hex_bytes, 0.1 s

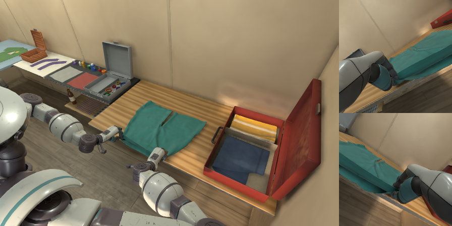R -90 963 645, 22 91 36, 46 -42 78, 0, tips 23 51 153, 32 68 155, 7 65 153. L -374 958 815, 23 90 37, -46 43 -78, 0, tips 10 -59 148, 28 -61 152, 5 -74 156. Base. Camera 1006, -3 67 74, 100 4 0

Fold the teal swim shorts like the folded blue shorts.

7FF7C48177B5802801FFF800800800800800800800800800800838814849803804FFF800800800800800800800800800800800800
